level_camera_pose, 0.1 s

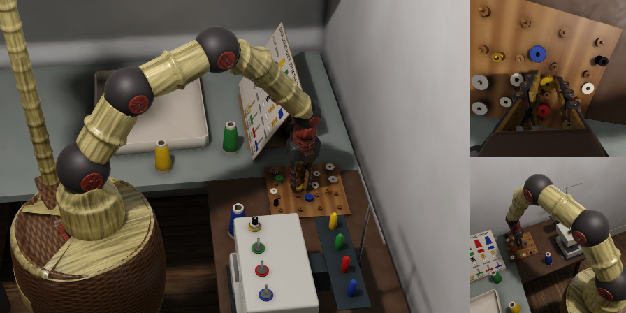R 201 1481 1453, -1 100 0, -94 -1 -35, 24. Base. Camera 1521, 0 69 73, 100 0 0
R550870613499600500406499465024 B500500500

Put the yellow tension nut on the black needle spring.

R550860612499600500410500457021
